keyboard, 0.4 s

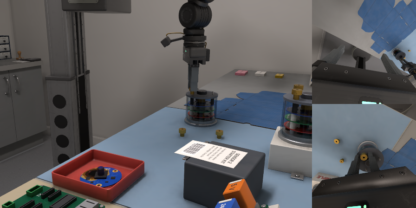R 113 190 920, 0 100 0, -9 0 100, 26. L 355 -118 1329, 0 100 0, -18 0 -98, 110. Base. Camera 1130, 0 26 97, 100 -1 0

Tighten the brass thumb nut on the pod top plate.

R> q51
